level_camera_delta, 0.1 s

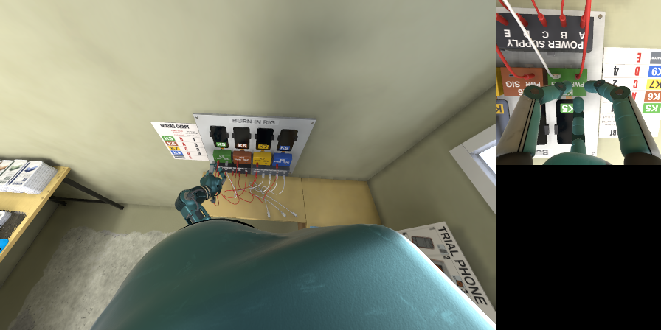R -155 681 418, 3 32 95, -87 -46 18, 24, tips 0 -21 153, 17 10 153, -17 10 153. Base. Head -30 57. Camera 909, 0 84 54, 100 0 0

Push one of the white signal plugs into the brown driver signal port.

R502495469501501500499t500501500i500500500m500500500 B500500500
